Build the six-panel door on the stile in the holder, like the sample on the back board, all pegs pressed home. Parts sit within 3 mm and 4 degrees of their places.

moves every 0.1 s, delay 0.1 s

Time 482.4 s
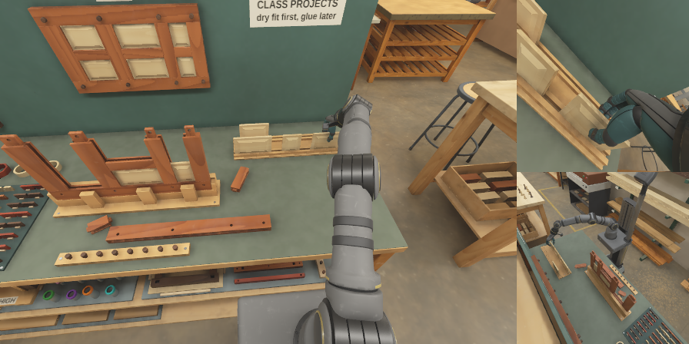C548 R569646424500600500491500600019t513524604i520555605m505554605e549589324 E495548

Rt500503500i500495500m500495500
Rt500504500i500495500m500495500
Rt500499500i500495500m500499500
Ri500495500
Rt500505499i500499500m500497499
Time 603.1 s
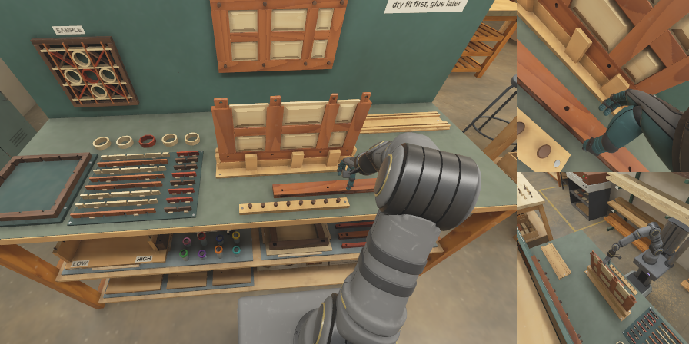C548 R571647374500600493493507599054t512506605i520573605m506573606e548554293 E495548

R500500501
hold
hold
R500508500
R500515500
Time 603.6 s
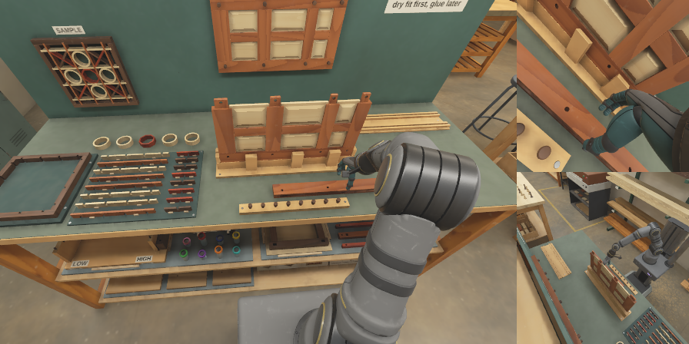C548 R571647374500600493493507599054t512506605i520573605m506573606e549554294 E495548

R500521500
R500519500
R500514500
hold
hold
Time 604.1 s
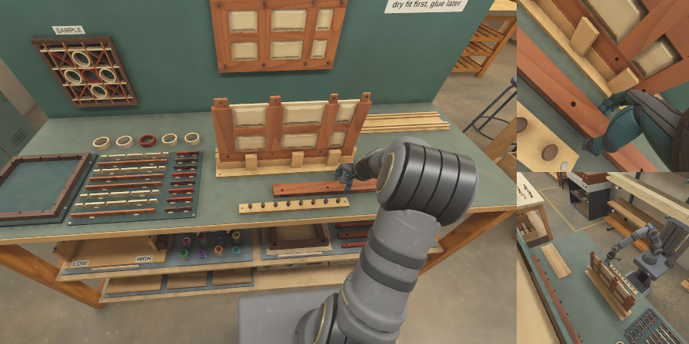C548 R571654374500600493493507599054t512506605i520573605m506573606e551556296 E495548

Rt501503500i500497500m500497500
R501500500t501505500i500495500m500495500
Rt500505500i500495500m500495500
Rt500505500i500495500m500495500
Rt500504500i500495500m500494500
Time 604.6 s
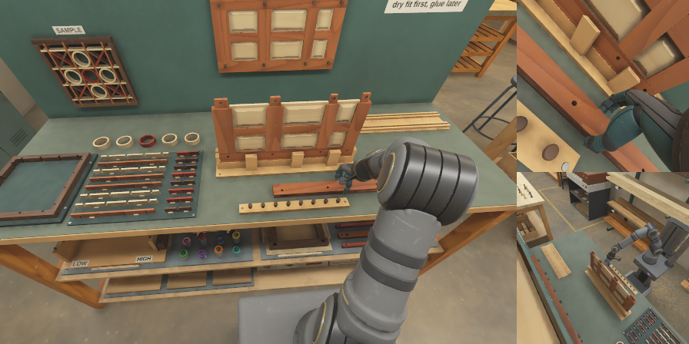C548 R571654374500600493493507599044t513511605i520567605m506568606e551556296 E495548

Rt500504500i500495500m500494500
Rt500502500i500499500m500498499
Rt501511499i499496500m499496499
Rt501518497i499493499m499493498
Rt501520496i499492498m499491497
Rt501520496i499489498m500489497
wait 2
R500497500
R500495500
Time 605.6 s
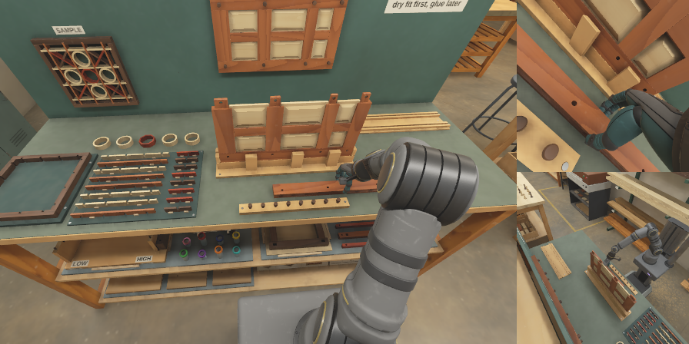C548 R571654374500600493493507599039t513513605i520565605m506565605e551556296 E495548

R498489501
R496482501501500499500
R490471502503500498500
R484461503506500496500
R476451505509500494500
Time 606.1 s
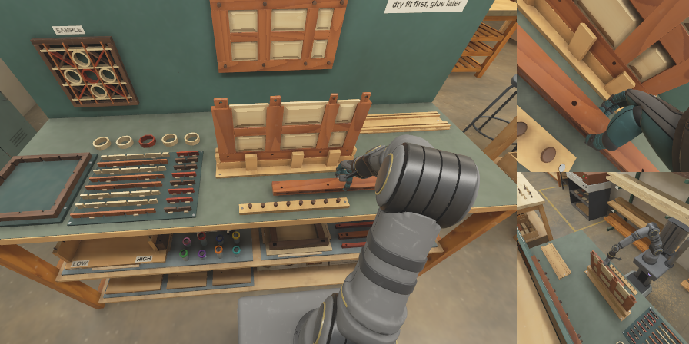C548 R569648375502600494493506600039t513513605i520565605m506565605e547553292 E495548

R468443506513500493500
R462439508516500492500
R459437508519501492500
R459439508521500493500
R462442508523500495500
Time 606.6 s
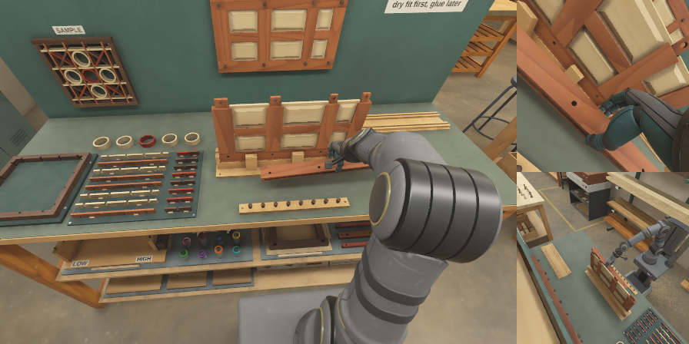C548 R555624378513598516493484599039t513513605i520565605m506565605e539546276 E495548

R468448508523499497500
R473454507523499499500e502497472
R476457506524498500500
R477457506528497502500
R476456507532496504500
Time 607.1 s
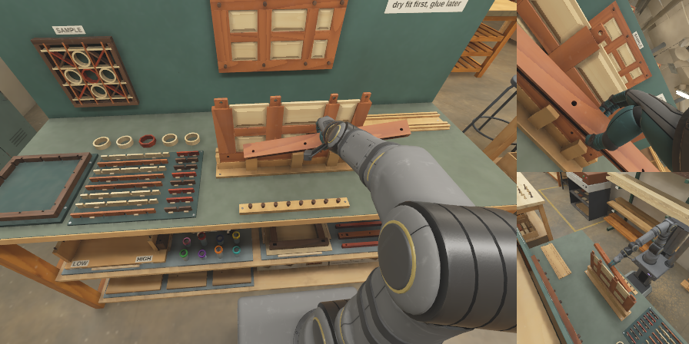C548 R544604382515587547491453588039t513513605i520564605m506565605e540545265 E495548

R474455507537495506500
R473454508540494508500
R474455507542493509500
R475458509541493509500
R476462511540493509500
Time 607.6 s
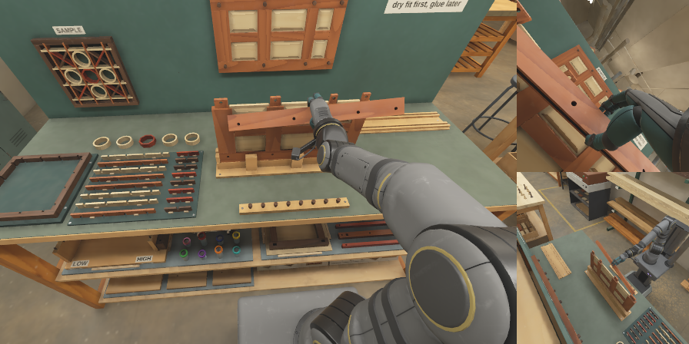C548 R535588386505556582492418557039t513513605i520564605m506564605e542545265 E495548

R479469516536493508500
R482478520531494507500
R485488522525495505500
R489497523518497504500e463518545
R493504520512498502500
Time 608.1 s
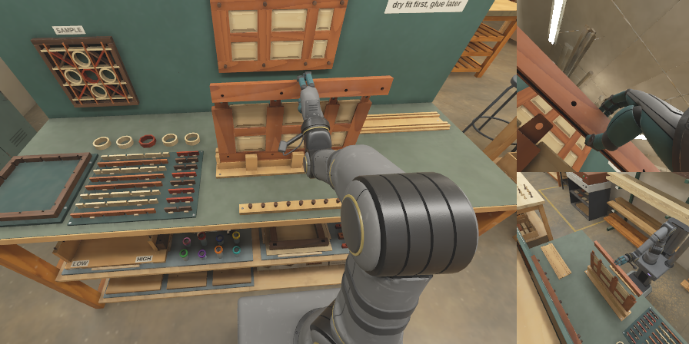C548 R527576393494516599498401516039t513513605i520564605m506564605e528549283 E495548

R496509517
R498510511
R500508506
hold
R501502501
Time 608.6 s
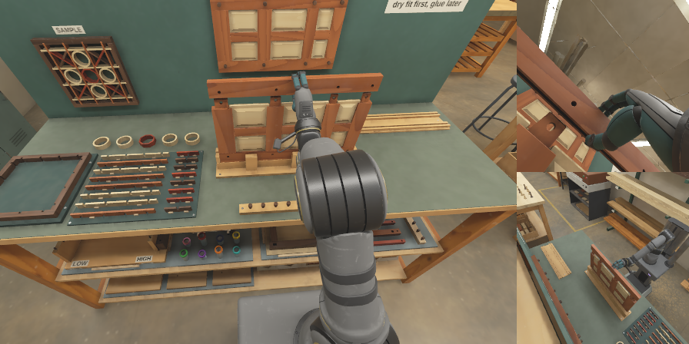C548 R525579399492508599499400508039t513513605i520564605m506564605e522553290 E495548

hold
hold
hold
R501499500
hold
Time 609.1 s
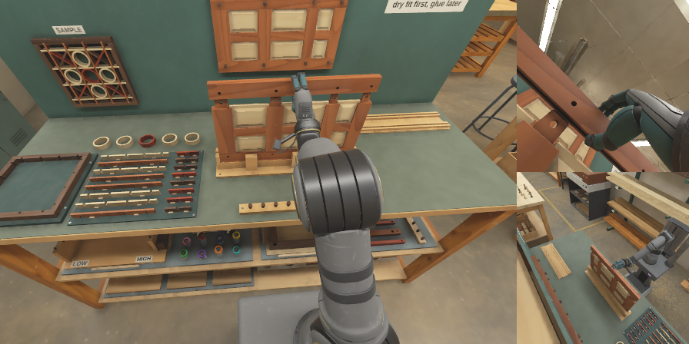C548 R525580399492508599499400508039t513513605i520564605m506564605e522553291 E495548

hold
hold
hold
hold
hold
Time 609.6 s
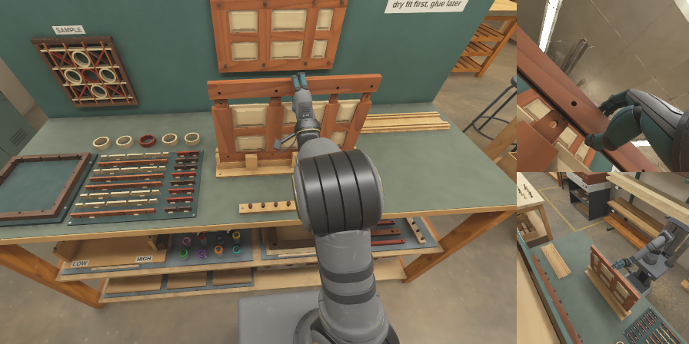C548 R525580399492508599499400508039t513513605i520564605m506564605e522553290 E495548

hold
hold
hold
hold
hold
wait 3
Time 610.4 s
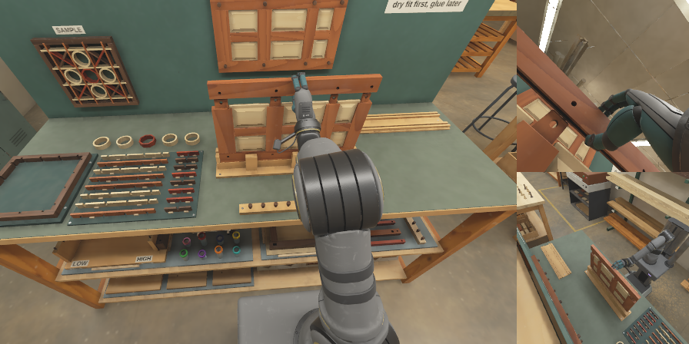C548 R525580399492508599499400508039t513513605i520564605m506564605e522553290 E495548

hold
R500500501501500501500
R500502501
R500505501
R501507500
R501507500
R501507500
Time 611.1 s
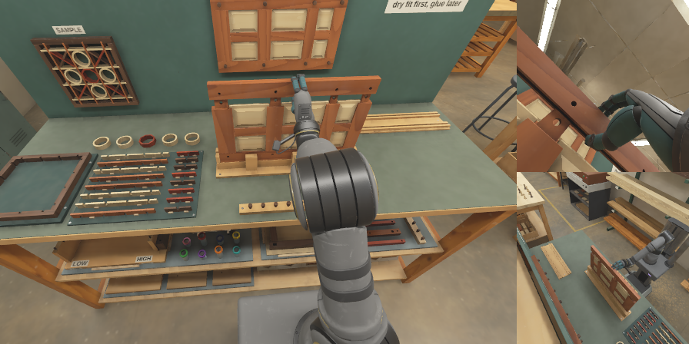C548 R525581399492507599500400507039t513513605i520564605m506564605e521554292 E495548

R501507500
R501506500
hold
hold
hold
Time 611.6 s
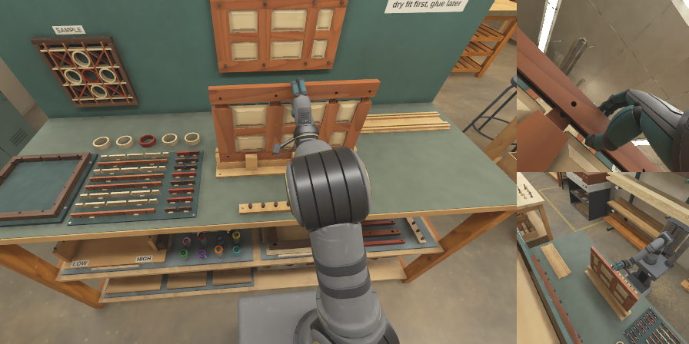C548 R525584399492507599500400507039t512513605i520564605m506564605e520555293 E495548

R500497499t501518497i500493499m499492499
R501496499500500501500t500508499i500497499m500497499
Rt500499500i500501500m501500500
R501498499t500499500m500501500
R501500498t500499500i500502500m500502500
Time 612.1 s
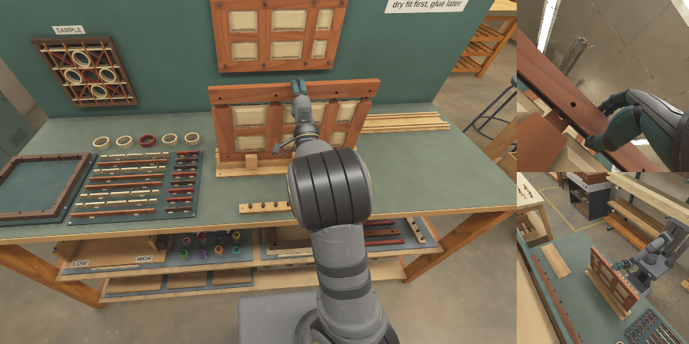C548 R525583399492507599501400507043t512509605i520565605m506565605e521554293 E495548

R501501497t500499500i500503500m500503500
R501505496t500499500i500504500m500504500
R501509497
R501512498
R501512499
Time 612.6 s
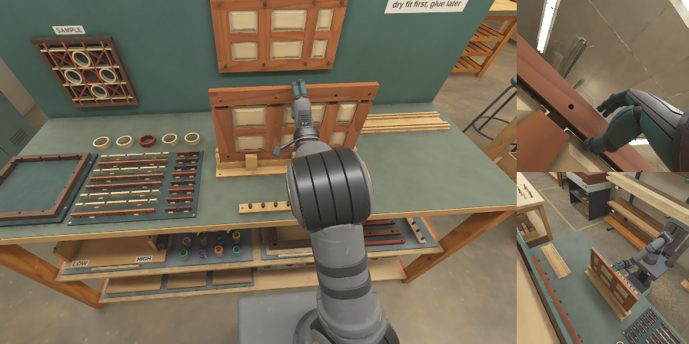C548 R525585397492507599501400507050t512506605i520569605m506569605e520555293 E495548

R501510496
R501507494t501502500
R501504494
Rt500502500
hold
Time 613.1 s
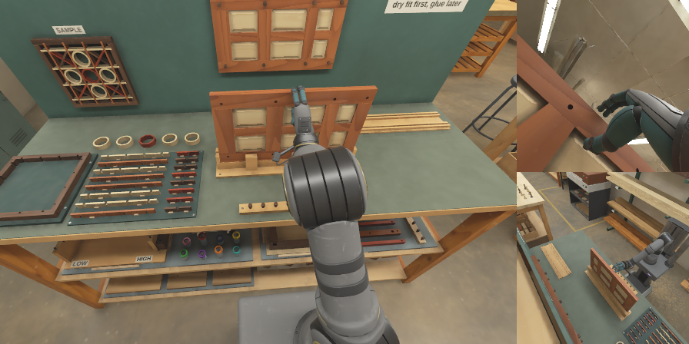C548 R525588396492507599501400507048t512508605i520569605m506569605e520555294 E495548

Rt500501500
hold
hold
R501500492
R501501484498500500500t500502500i500497500m500497500
R498508476491503498500t500508500i500491500m500491500
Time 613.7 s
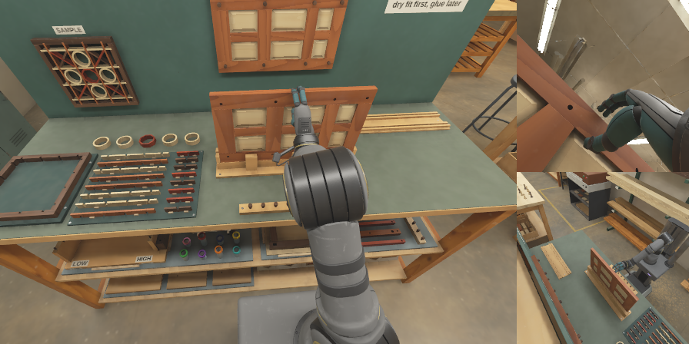C548 R525588395492507599501400507048t512509605i520569605m506569605e520555293 E495548

R495517475481507496500t500512500i500489500m500489500
R490527478471511494500t500504499i500499500m500499499
R486534483463513492500t501510498i499496499m500496498
R483538485458510490500t500503500i500497500m500497500
R481538484456505489500t500503500i500498500m500497500
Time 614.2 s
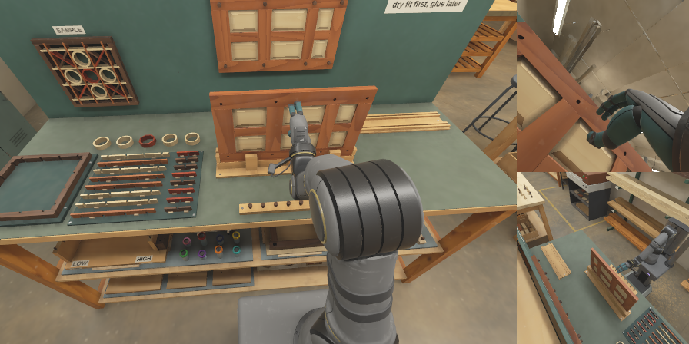C548 R522599386508542590497410543025t513521604i520559605m506559604e529547277 E495548

R480534480457496488500t501508498i500495499m499495499
R480530477458489488500t501500500i500501500m499500500
R481525475461482488500t500506499i500497500m500497500
R482522474464478489500t499496501i500501501m500501501
R484519475468476491500t500502500i500499500m500499500
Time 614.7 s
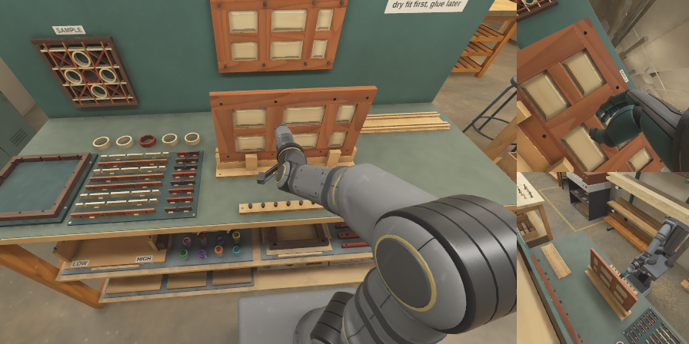C548 R516612377510580559479443580018t513525603i520557605m505556605e540545266 E495548

R486518476472475493500t500496501i500501500m500502500
R486520476474473494500t500497501
R487524475474471494500m500501501
R487531473474467494500
R487537471476463495500
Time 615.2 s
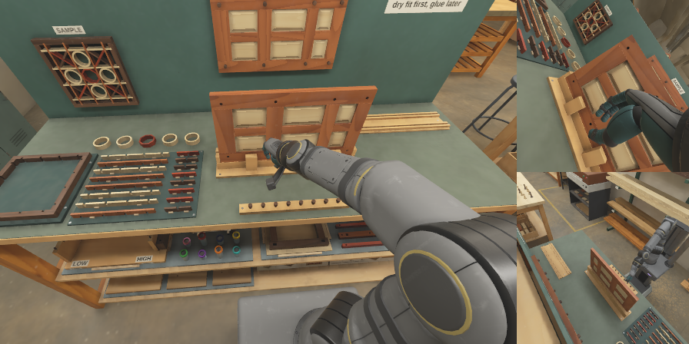C548 R509622365504597524442482579023t513521605i520557605m505558605e540545266 E495548

R487543471479461498500
R487546473482462500500e467507540
R490546480486470501500
R494542487491480501500
R497533493495489500500
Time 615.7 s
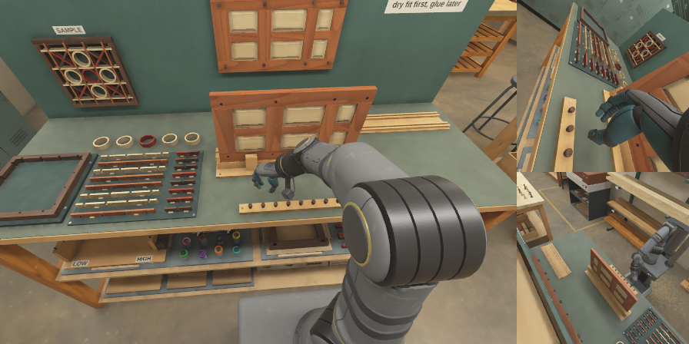C548 R504639354500600502412499547023t513521605i520557605m505557606e529548280 E495548

R500523497498495500500
R500513499
hold
hold
hold
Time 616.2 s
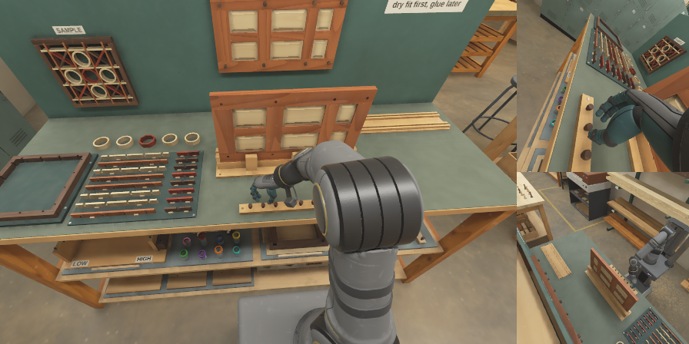C548 R504646353500600500410500543023t513521605i520557605m505557606e527549284 E495548

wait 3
R501506500
R500512500
R500516500
R501515500
R501510500
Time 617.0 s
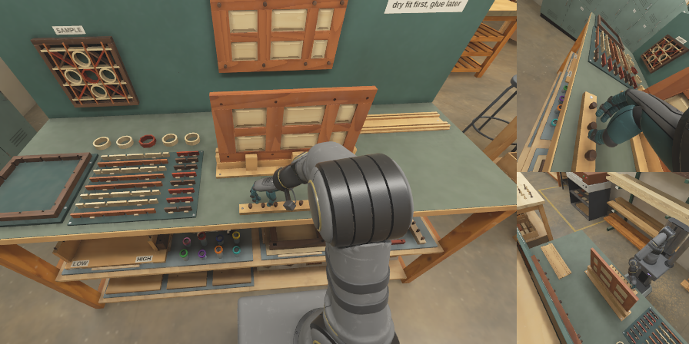C548 R504650353500600500410500543023t513521605i520557605m505557606e525551287 E495548

hold
hold
Rt500503500i500498501m500497500
Rt500506500i500496501m500494500
Ri500495500
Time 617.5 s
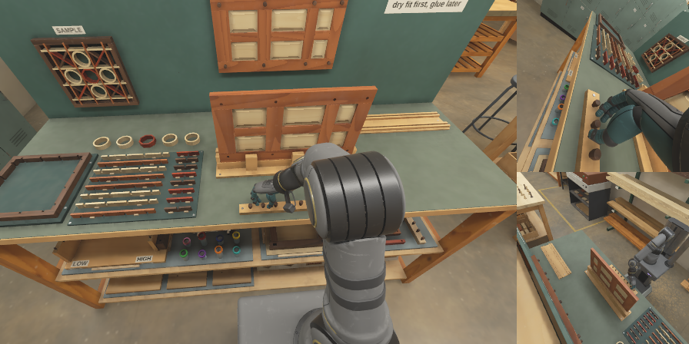C548 R504651353500600500410500543017t513525605i520555606m505553606e525551288 E495548

Rt500505500i500493500m500494500
Rt500505500i500493500m500494500
Rt500505500i500494500m500494500
Rt500501500i500493499m500494499
Rt500503499i500497499m500498499
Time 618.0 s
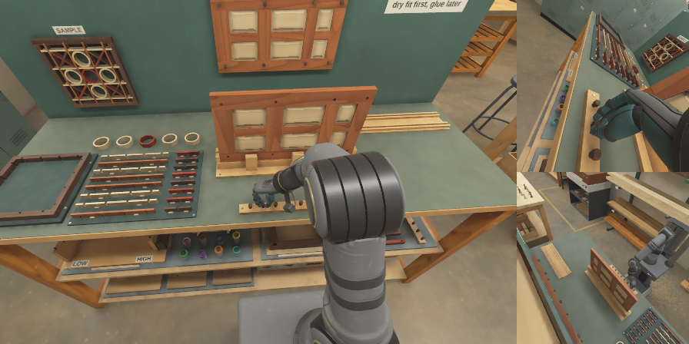C548 R504651353500600500410500543007t513527605i520547606m505547606e525551288 E495548

Rt501509497i499496498m500497498
Rt501514495i499496498m500496497
hold
Rt501511496
Ri498494498m500494497
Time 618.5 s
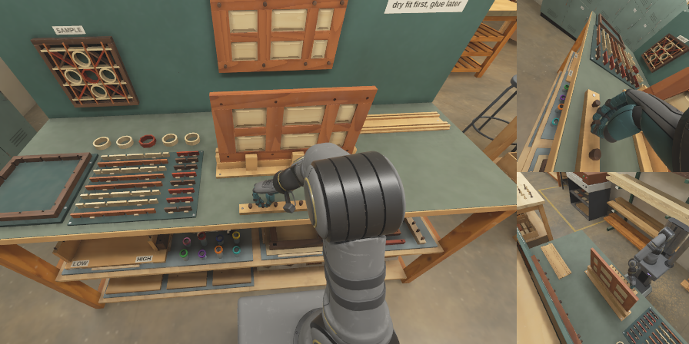C548 R504651353500600500410500543005t513530604i521548606m505548605e525551288 E495548

hold
hold
R500491500
R499482500501499499500
R496472501508493495500
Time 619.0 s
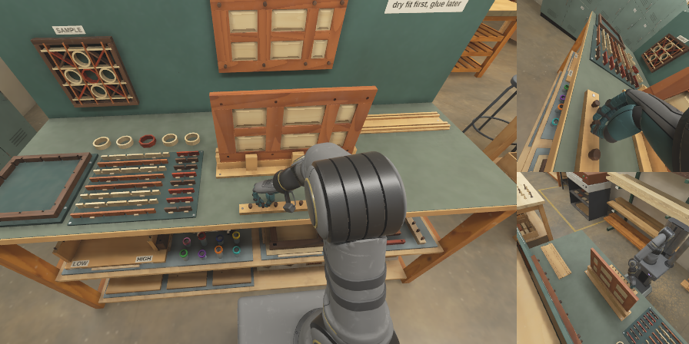C548 R504649353500600500410500543005t513530604i520548606m506548605e526550286 E495548

R492467502517487490500
R488467503525481485500
R486469504530477482500
R485469507533475480500
R484468509533474479500
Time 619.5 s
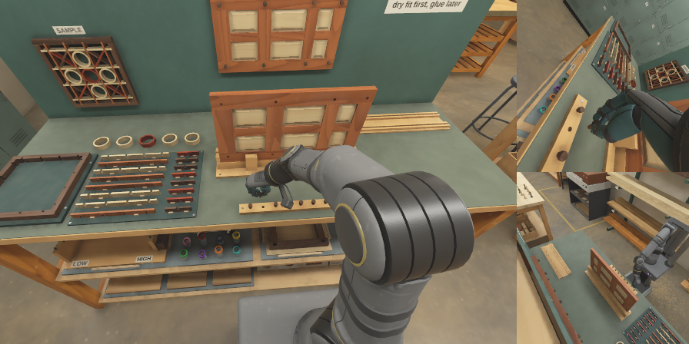C548 R500637355515593532403508521005t513530604i520548606m506548605e532546274 E495548

R484463513533474478500
R483459516532474477500
R483453521532474477500
R481450524532474476500
R479449526531474475500
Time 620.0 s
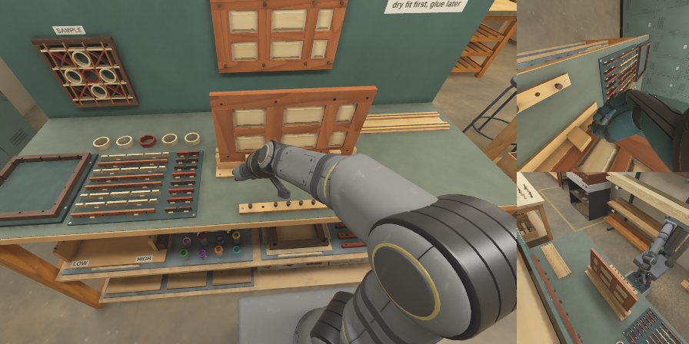C548 R493620363520563575406535496005t513530604i520548606m506548605e537545267 E495548

R477450526530474473500
R473451526529475471500
R471453526528476470500
R470455526527477470500
R471458527525478471500
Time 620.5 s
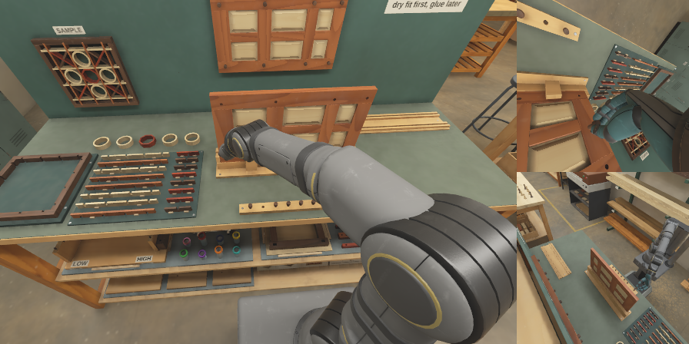C548 R482599374507523597431571488005t513530604i520548606m506548605e534545269 E495548

R476468530520483477500
R483478531514488484500
R490488528508493492500
R496494521
R499497512
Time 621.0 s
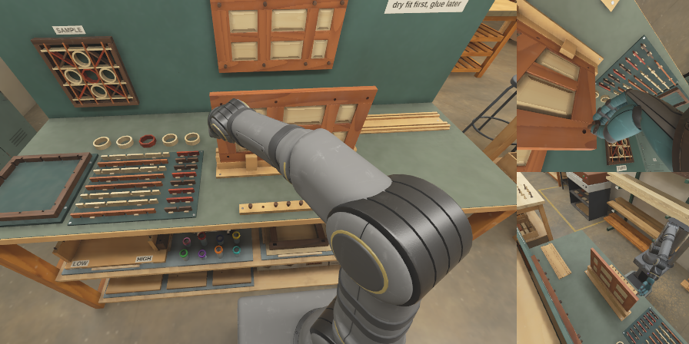C548 R475589386493504600450586493005t513530604i520548606m506548605e528547275 E495548

R501499506501500500500
hold
hold
hold
Rt502510497m499494497
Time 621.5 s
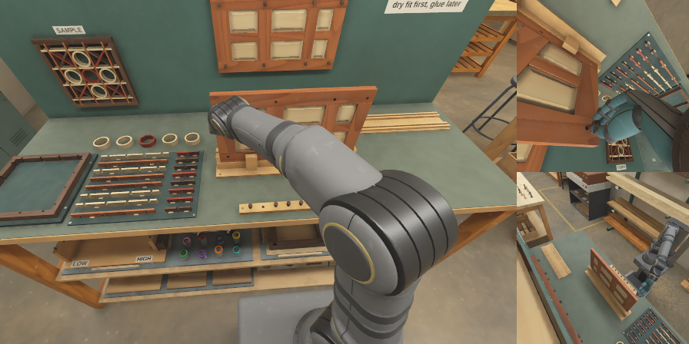C548 R475589386493503600450587494005t513530604i520548606m506548605e528547276 E495548

hold
hold
R501499502498500500500
R501499503496500500500
R501499504
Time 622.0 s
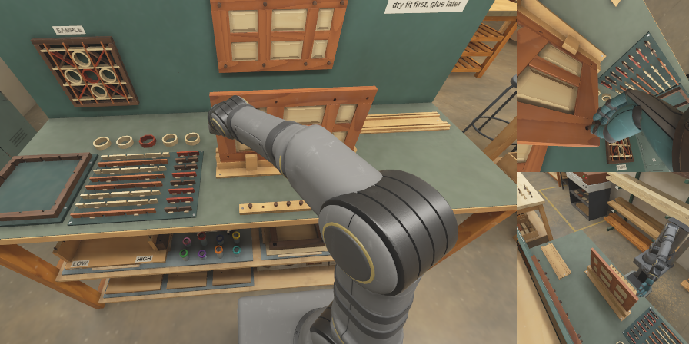C548 R475589387493505600450586492005t514530604i520548606m505547605e528547276 E495548

R500500506
R500499507
R500499507
R501500508
R501500508
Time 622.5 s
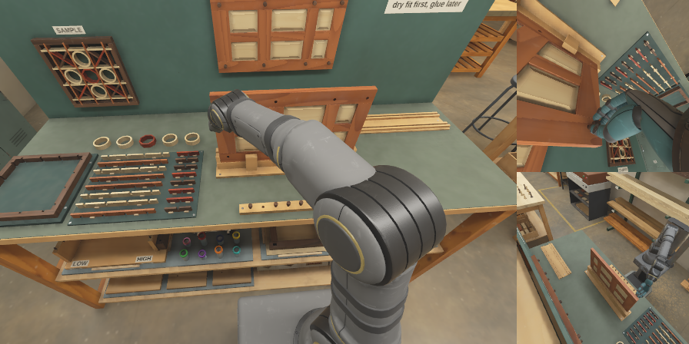C548 R474589389493507600450586491005t514530604i520548606m505547605e527548278 E495548

R500500508
R500500507
hold
hold
R501499502t500510497m500496499
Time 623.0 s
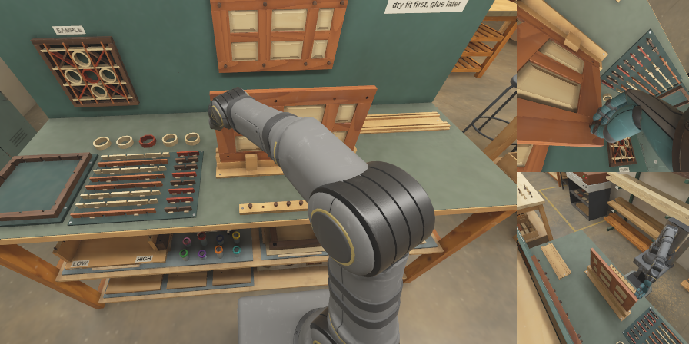C548 R474589391493507600450586491005t514530604i520548606m505547605e526548280 E495548

hold
hold
hold
hold
R500500503500500493500t501515495i498491497m499493496
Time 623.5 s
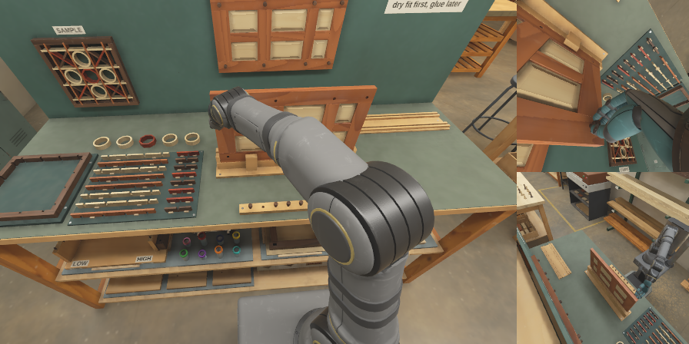C548 R474589391493507600450586491005t513530604i520548606m505547606e526548280 E495548

R499500506501500486500t502516494m499492496
R499500508502500481500t502516494i498491496
R499500509502500480500
R500499507502500485500i498490496
R500499505501500491500
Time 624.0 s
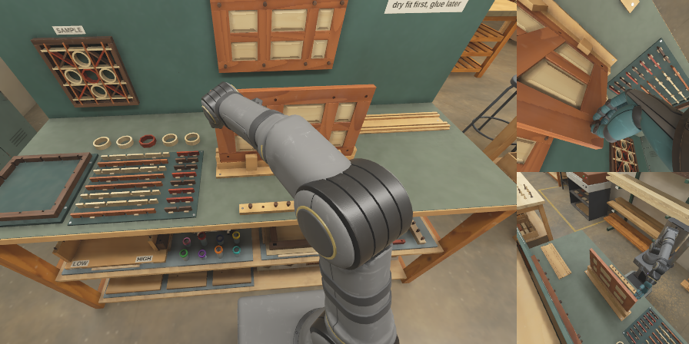C548 R474589393494506600470595492004t513531604i520548605m505546605e522550282 E495548

R501499503t501516494
hold
hold
R501500501t501512496i498492498m500495498
R500500499t500504499i499497499m500498499
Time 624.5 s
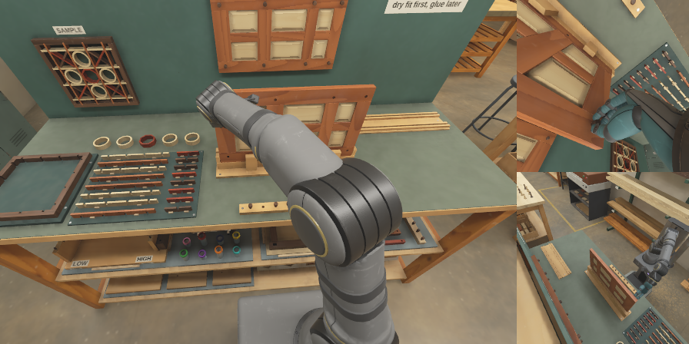C548 R474589394494506600473596493004t513531604i521548606m505546605e521550283 E495548

Rt500499500i500501500m500501500
R500500497t500499500m500501500
R501500491t500498500i500502500m500502500
R502500484t500498500i500502500m500502500
R503502476498502502500t500495500i500507500m500507500
